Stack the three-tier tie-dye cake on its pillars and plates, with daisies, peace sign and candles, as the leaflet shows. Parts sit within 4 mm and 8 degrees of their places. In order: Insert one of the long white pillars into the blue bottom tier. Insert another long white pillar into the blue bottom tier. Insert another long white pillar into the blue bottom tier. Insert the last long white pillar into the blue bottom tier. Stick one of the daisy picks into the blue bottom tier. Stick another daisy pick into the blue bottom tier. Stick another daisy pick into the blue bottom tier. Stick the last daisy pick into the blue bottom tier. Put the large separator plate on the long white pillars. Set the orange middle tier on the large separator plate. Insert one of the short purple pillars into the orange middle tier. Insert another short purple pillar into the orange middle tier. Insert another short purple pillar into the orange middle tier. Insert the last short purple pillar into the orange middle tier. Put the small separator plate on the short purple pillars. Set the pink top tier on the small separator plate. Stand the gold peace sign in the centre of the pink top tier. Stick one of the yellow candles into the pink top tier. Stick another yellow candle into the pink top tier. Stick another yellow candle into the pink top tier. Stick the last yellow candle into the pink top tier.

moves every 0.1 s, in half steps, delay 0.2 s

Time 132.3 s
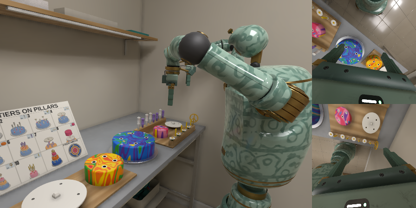C512 R556534579499600500510500599110e626468566 L520546470501600500489500401110e527489398

hold
R502496500 L502494500
R502486500e503490503 L502484500e510476500
R502472498e505476505 L502472498e516458501
R504460499e505464505 L504460499e518450502
R504452499e503460503 L504452499e518446502
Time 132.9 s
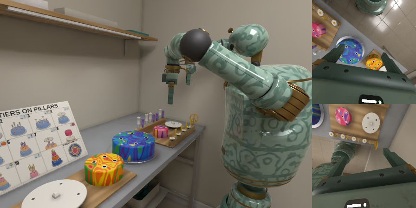C512 R556532579500600500510500599110e626467566 L520543470501600500489500401110e528487398

R500446498500500502500e504458501 L500446500e520446502
R500452500e502460500 L500452500e516452501
R500460500e502462502 L500462498e510460500
R500464498e499462504 L500464498e510462500
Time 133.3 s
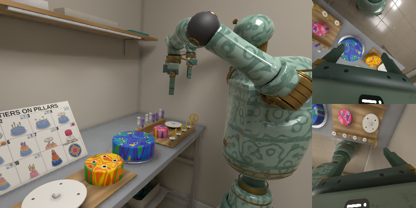C512 R556521579499600500510500599110e627459567 L520533470501600500489500401110e532475399

R500460500e501462504 L500458500e510458502
R502458500e501462504 L502458500e510458502
R502458500e499460504 L500458500e510458502
R500460498e499460504 L500460500e508460502
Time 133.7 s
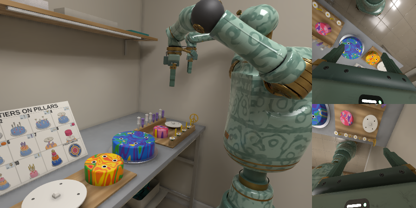C512 R556512579499600500510500599110e627450567 L520524470501600500489500401110e535466399

R498458498e499460504 L500460498e508460502
R500458500e499460504 L500460498e508458500
R500458500e500460502 L500456500e508458502
R500460500e497460503 L500458500e506460501
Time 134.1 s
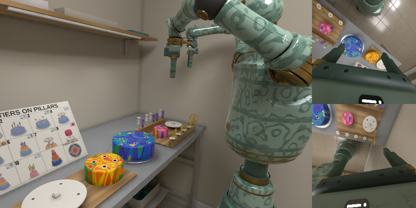C512 R556503579499600500510500599110e628441568 L520515470501600500489500401110e537457399

R500464500e497462505 L500466500e504464501
R500472500e498466508 L500474500e502466500
R500484500500500498500e497482505 L500484500e502480500
L500494500
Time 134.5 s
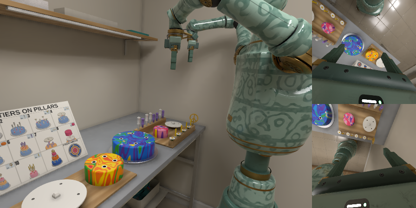C512 R556495579499600500510500599110e627432569 L520507470501600500489500401110e538448400

hold
hold
R500498498
hold
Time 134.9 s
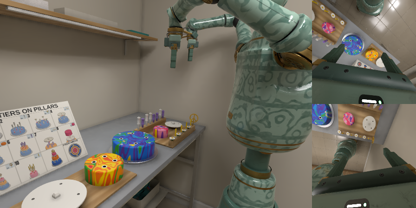C512 R556494579500600500510500599110e627430570 L520506470501600500489500401110e538446400

hold
B503501499
B507502497
B510503495
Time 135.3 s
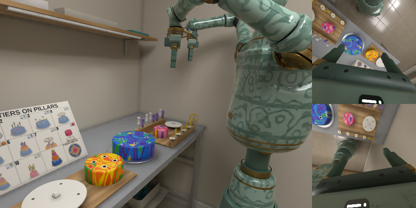C512 R556494579500600500510500599110e627430570 L520506470501600500489500401110e538445400

B514504494
B517505493
B520505492
B523506491
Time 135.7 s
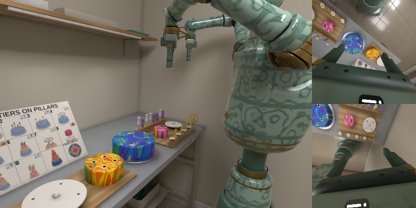C512 R553494579500600500512500599110e624430569 L515506471501600500488500401110e533445400

B525507489
B527507489
B529507488
B530508488
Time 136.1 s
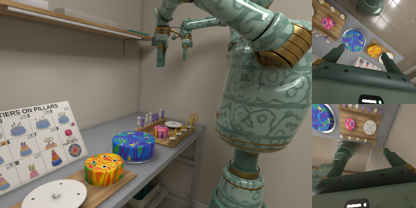C512 R546494580500600500515500599110e617430567 L505506473501600500485500401110e522445401

B530508487
B530508487
B530508488
B529508488
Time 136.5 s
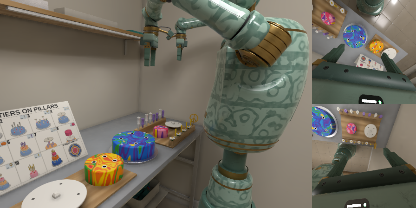C512 R537494580500600500519500598110e608430565 L492506475501600500481500402110e507445403

B528508488
B526507489
B524506490
B522506491
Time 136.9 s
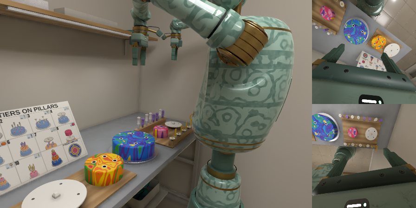C512 R529494581500600500522500598110e599430564 L480506478501600500478500403110e492445405

B518505493
B515504494
B512503495
B508502496
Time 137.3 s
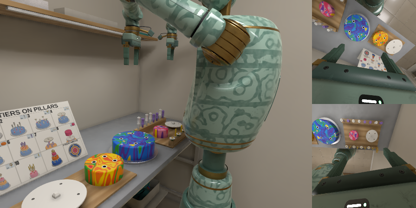C512 R523494582500600500525500597110e593430563 L472506480501600500475500403110e481445407

B505502498
hold
hold
hold
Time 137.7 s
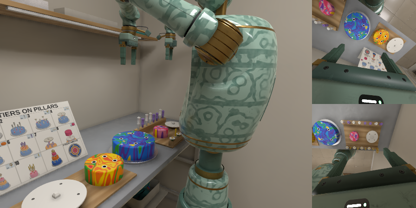C512 R521494583500600500526500597110e590430562 L469506481501600500474500403110e476445408

hold
hold
hold
hold
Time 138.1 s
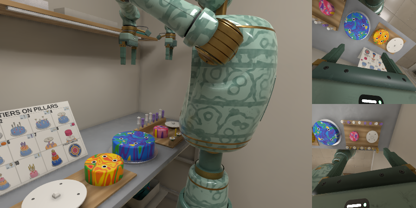C512 R521494583500600500525500597110e590430562 L469506481501600500474500403110e476445408

hold
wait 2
R500502500500502500500
R500510502498504502500e505516513
R499518504495506503500e509530526
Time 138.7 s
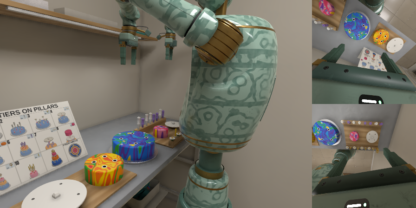C512 R521494583500600500526500597110e590430562 L469506481501600500474500403110e476445408

R496526507493510505500e511540533
R494534507490512506500e510552539
R489540504489514506500e509566543
R484548500488516508500e506578546
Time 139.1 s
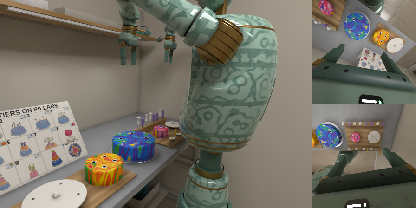C512 R521499584497600496531505595110e591436567 L469506481501600500474500403110e476445408

R478556499486518507500e502590548
R474562496486520507500e498602545
R469572493487520505500e489612541
R465582490487518501500e478616534
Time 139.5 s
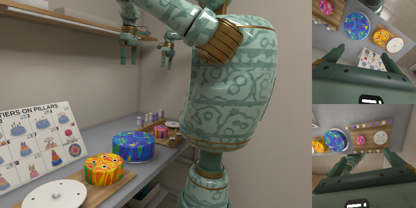C512 R517510584491599486543517589110e593453577 L469506481501600500474500403110e476445408

R462592488488516497500e465624527
R459602483493514494500e455626519
R455610474498510491500
R447606464504504491500
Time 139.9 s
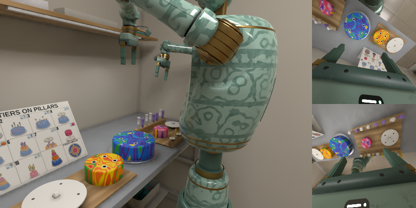C512 R509529583489597478554525580110e588478585 L469506481501600500474500403110e476445408

R444600455508500490500
R440586446512496490500
R439572442514494493500
R440558440517494496500
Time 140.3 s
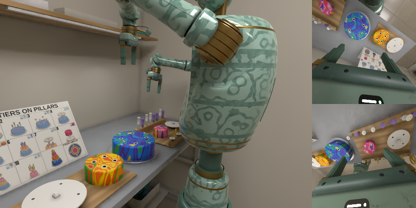C512 R497552575496598481558518579110e573504584 L469506481501600500474500403110e476445408

R441542442517492498500
R446528447516492500500
R457518456514494501500
R469512464512494503500
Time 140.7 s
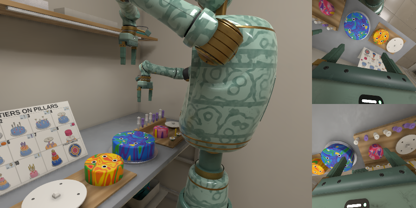C512 R484564562501600492554506584110e556517577 L469506481501600500474500403110e476445408

R478506477
R488502487503498503500
hold
hold
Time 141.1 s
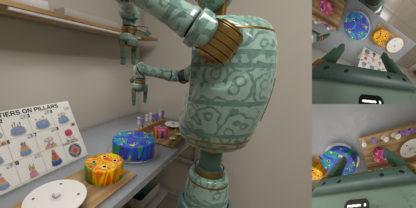C512 R477567556500600499552500586110e547521572 L469506481501600500474500403110e476445408

hold
hold
R502512498500500500460 L495512487500500500460
R502526498500500500460 L488528471500500500460
R502544498500500500460 L478546452500502500460
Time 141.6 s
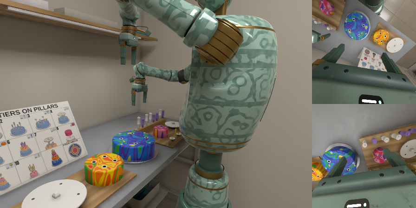C512 R477567555500600500551500586110e547521572 L469506481501600500474500403110e476446408

R502558498500500500464 L469560438500506500466
R502564498 L464568429500506500500
R500560498500498500500 L465570427500506500500
R500546498 L465572425500506500500
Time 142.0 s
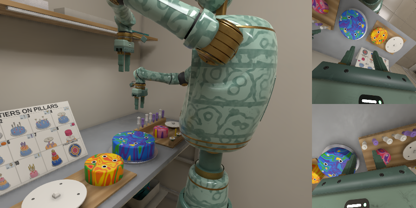C512 R477576555500600500552500586036e548525570 L464515471501600500472500404038e472451399

R500530498500500500500 L467570425500506500500
R502514500 L467570425500508502500
R502504500 L465572427498508502500
L465572427498506500500
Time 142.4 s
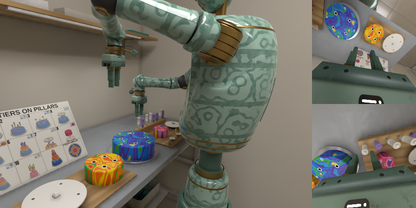C512 R477587555501600500551500586036e548530567 L456531455501600500468501405036e467462384

L465572427500506500500
L467572427500506500500
L465574427500506502500
L466572429500506502500
